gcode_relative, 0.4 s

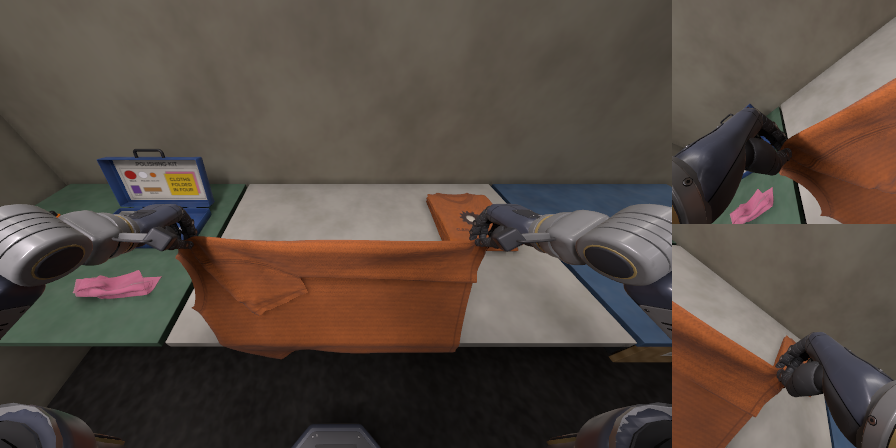R 443 -306 1102, 26 0 -97, 97 1 26, 0, tips 16 48 121, 22 59 126, 4 55 125, -13 50 122, -28 52 109. L 442 311 1102, 26 0 -97, -97 -1 -26, 1, tips 14 -44 122, 17 -60 125, 3 -59 126, -13 -54 122, -27 -54 109. Base. Head 0 42. Camera 115 0 1450, 74 0 -67, 0 -100 0

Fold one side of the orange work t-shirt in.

T1 G91 G1 X0.5 Y0.0 Z-0.2
T2 G91 G1 X0.5 Y0.0 Z-0.2 A0.0 B0.0 C0.0 S0.0
M100 (base) 95.0 -1.8 0.0
